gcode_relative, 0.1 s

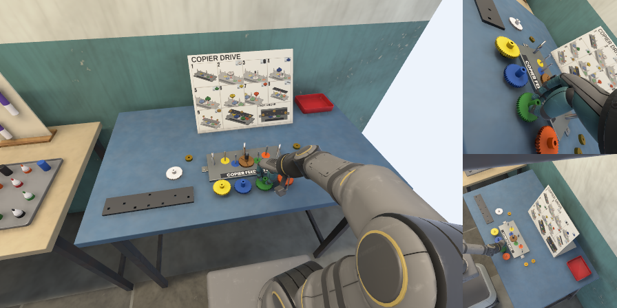R 391 -24 38, 6 -1 -100, 88 48 5, 10, tips 13 27 104, 20 49 105, 5 50 106. Base. Head -9 47. Camera 18 146 574, 68 -11 -73, -16 -99 0

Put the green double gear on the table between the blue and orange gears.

G91 G1 X-0.3 Y0.2 Z1.5 A0.0 B0.0 C0.0 S13.4
M100 (thumb) 0.0 -1.0 0.1
M100 (index) 0.1 2.0 0.1
M100 (middle) 0.0 2.3 0.2
